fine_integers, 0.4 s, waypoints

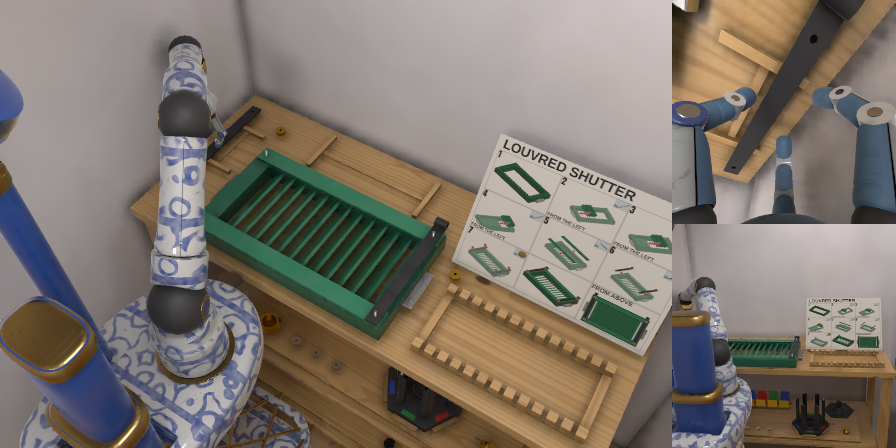R 498 322 58, 0 0 -100, 1 100 0, 61, tips 0 -38 147, 33 19 147, -33 19 146. Base. Camera -328 -629 1220, 51 36 -78, 54 -84 -3
49798,32210,5752,-223,-31375,63,6061,0,-3808,14653,3303,1949,14663,-3343,1907,14625,0,0,0

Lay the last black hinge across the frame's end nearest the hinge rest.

52320,32074,2544,-350,-31423,-42,6020,0,-3832,14642,3353,1914,14661,-3324,1889,14619,2,2,0
